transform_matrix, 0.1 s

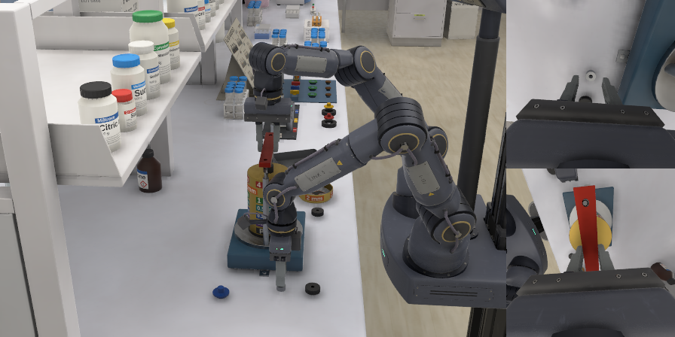R 486 90 291, 0 -1 -100, 100 0 0, 27. L 440 278 43, 0 0 -100, 0 -100 0, 44. Base. Camera 366 1584 937, 10 -90 -43, -99 -10 -1
right matrix: 0.002 1.000 -0.004 0.486 1.000 -0.002 -0.006 0.090 -0.006 -0.004 -1.000 0.291; gripper: 0.027
left matrix: 1.000 -0.001 -0.004 0.440 -0.001 -1.000 0.001 0.278 -0.004 -0.001 -1.000 0.043; gripper: 0.044
base: 0.000 0.000 0.000

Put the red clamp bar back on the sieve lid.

right matrix: 0.001 0.999 -0.041 0.488 0.999 -0.003 -0.041 0.091 -0.041 -0.041 -0.998 0.275; gripper: 0.015
